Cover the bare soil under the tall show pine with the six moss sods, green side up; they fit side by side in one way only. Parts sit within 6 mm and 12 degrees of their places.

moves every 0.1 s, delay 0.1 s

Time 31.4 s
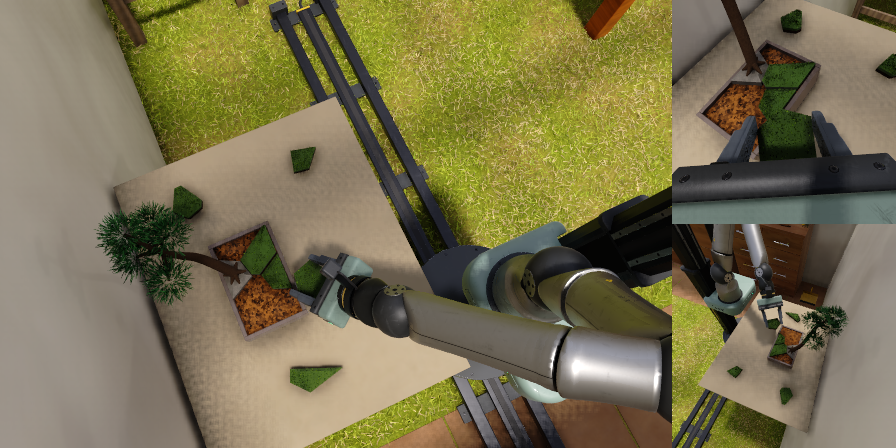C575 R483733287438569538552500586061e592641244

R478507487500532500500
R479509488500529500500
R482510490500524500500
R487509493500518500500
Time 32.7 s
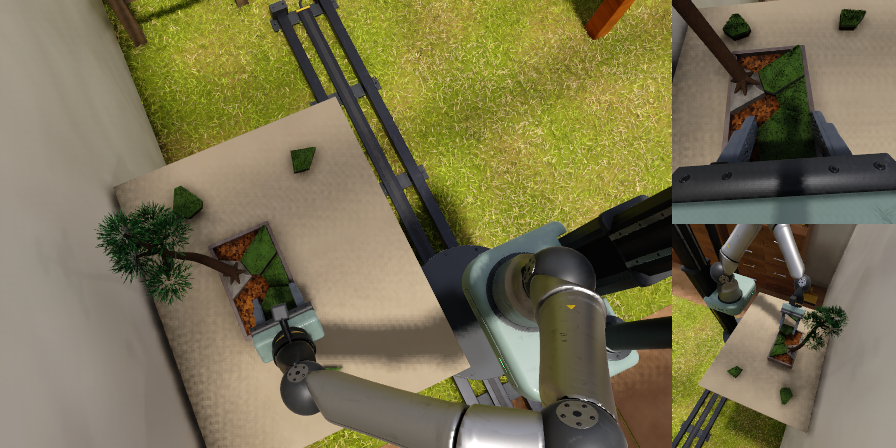C575 R471740280471568567591500541061e567658227

R500504498e498498504
R500505500e497498504
R500505500e497499504
R500505500e497499504
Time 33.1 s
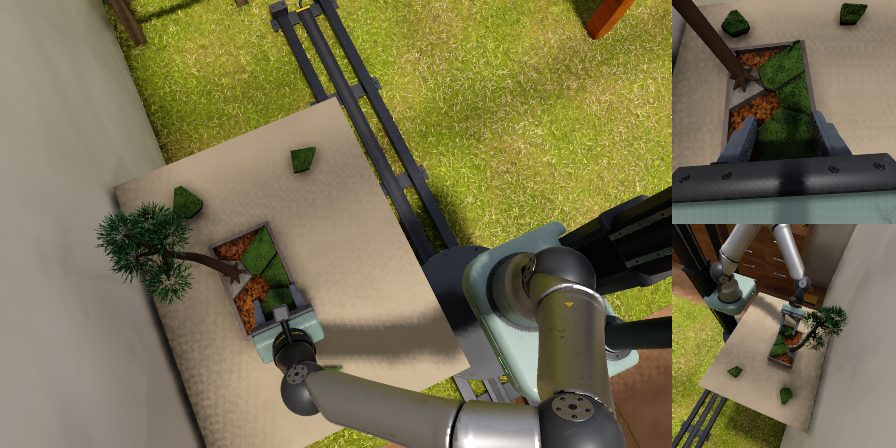C575 R471742280471568567592500540061e566657228

R500505500e497499504
R500505500e497499503
R500505500e497500501
R500505500
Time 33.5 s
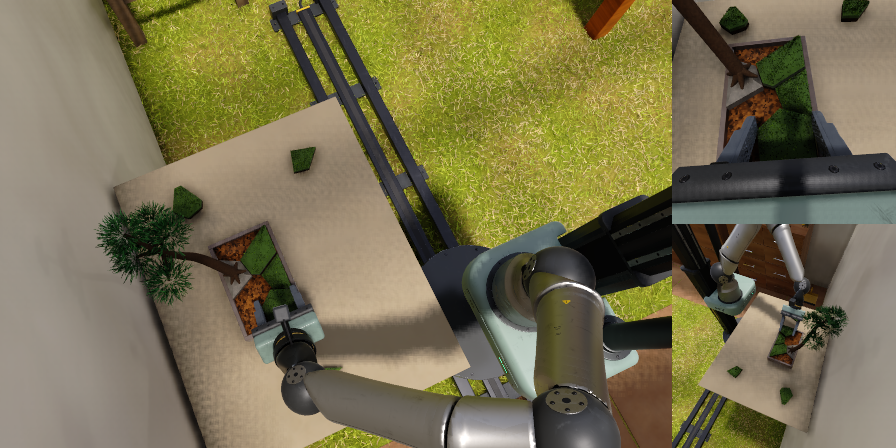C575 R471744280470568567592501540061e565656230

R502504500
R504503500
R503502500
R501502500
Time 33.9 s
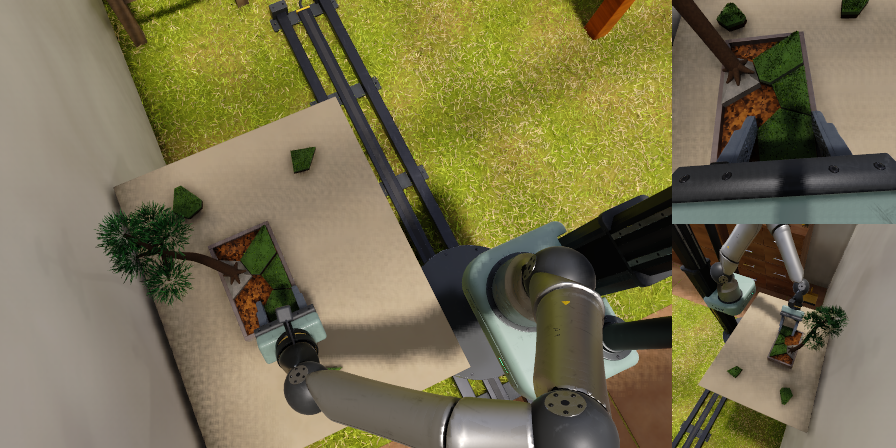C575 R472746280470568567592500540061e564657229

hold
hold
hold
R500500500500500500510
R500500500500500500505
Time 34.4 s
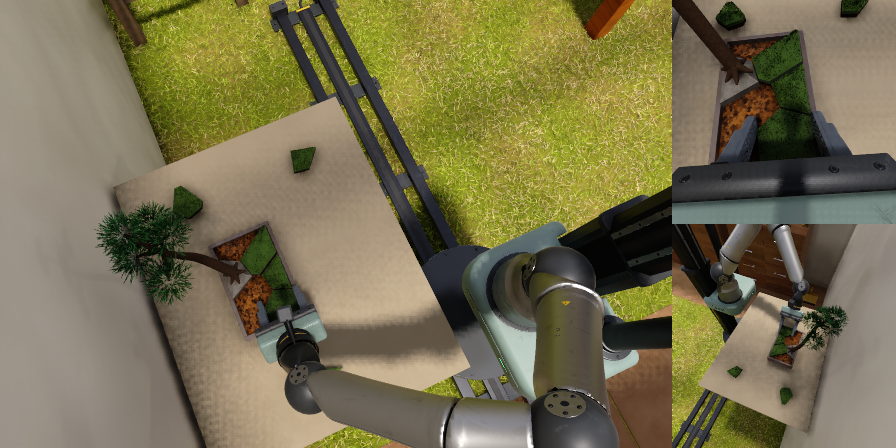C575 R472746280470568567592500540061e564657229

hold
hold
R500497499
R501491497
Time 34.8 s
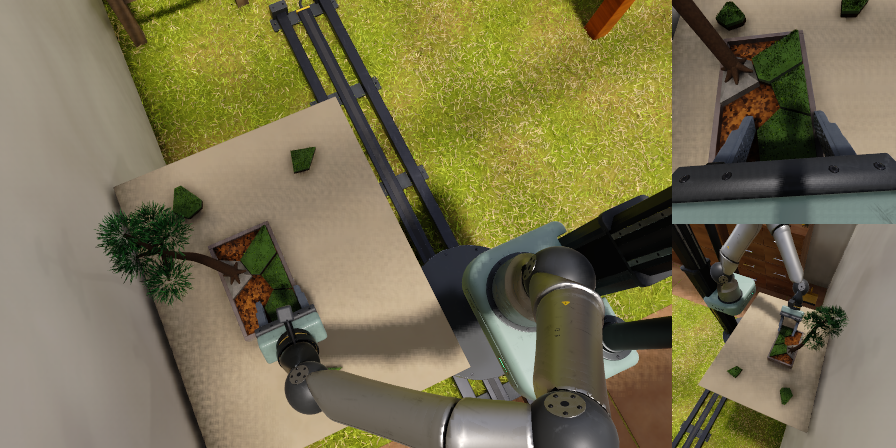C575 R472746280470568567592500540066e564657229

R504486492500496500493
R509484485500489500500e523479516
R514487478500481500500e531474523
R517492473500474500500e537476522
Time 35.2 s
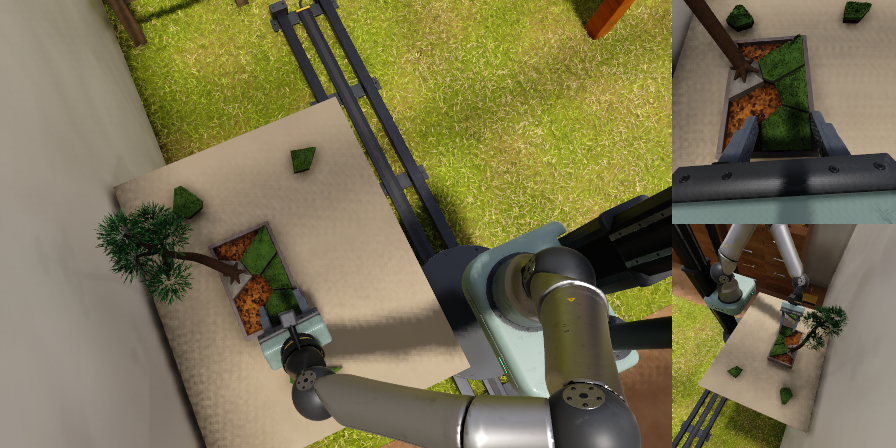C575 R474741276465568564588500547059e570652233

R519497468501471500500e539480519
R520500467500470500500e537484517
R519503468500470500500e534489514
R520505468500470500500
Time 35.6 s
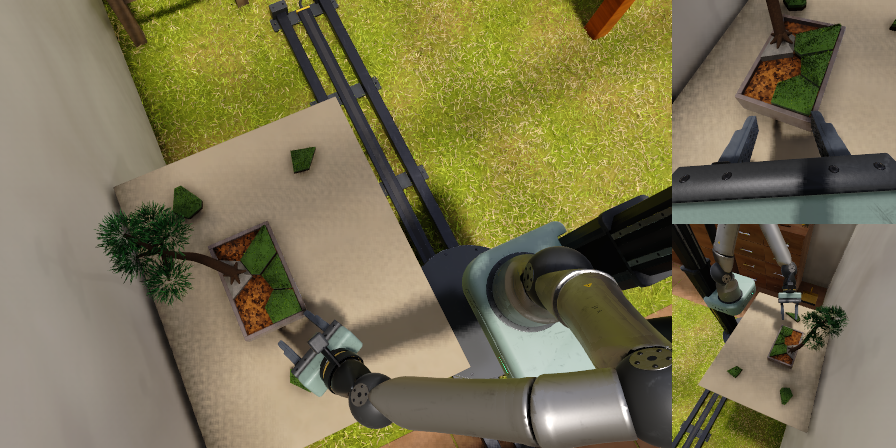C575 R482739263442568544561500579059e587643241

R519507468500471500500
R517510469500472500500
R514511473500475500500
R510511479500480500500
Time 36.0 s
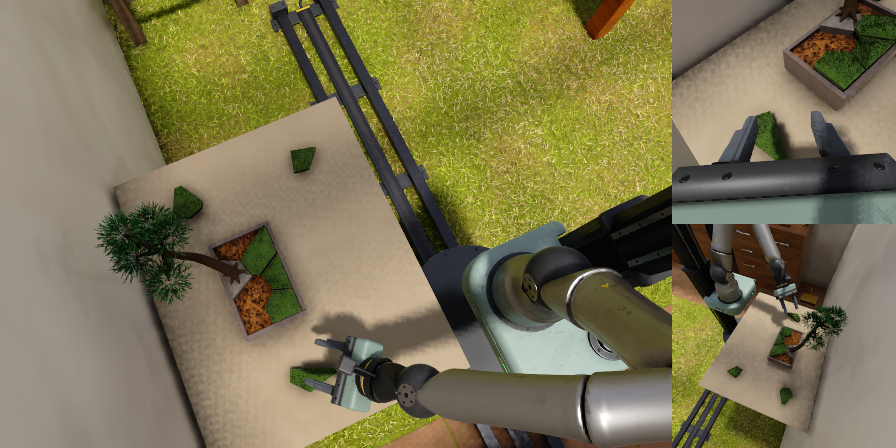C575 R490742249428568515520500598059e602645237

R505510486500487500500
R500510493500493500500
R499508497500497500500
hold
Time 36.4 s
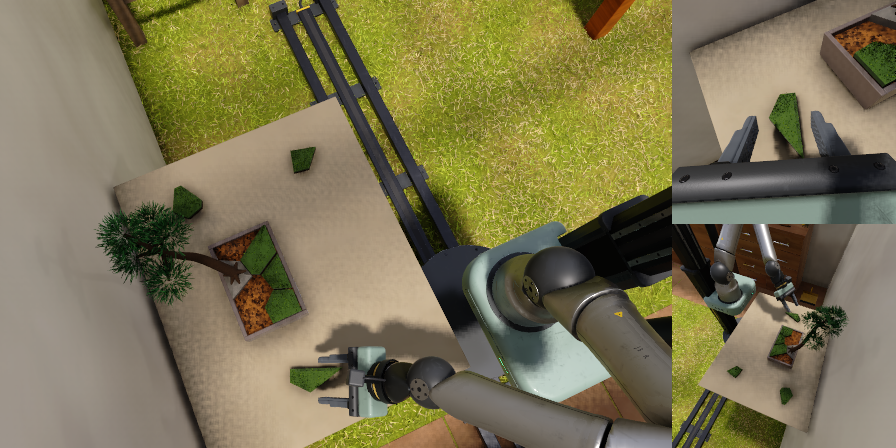C575 R492747242427568499499500600059e608658220

hold
hold
hold
R499498507500500500505
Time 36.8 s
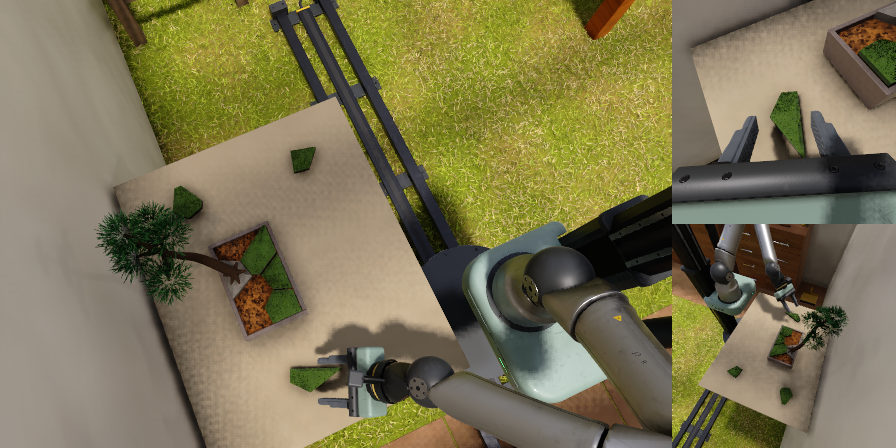C575 R492748242427568499498500600059e608660218

R498495515
R496491526500505500500
R495486536500510500500
R494482543500514499500
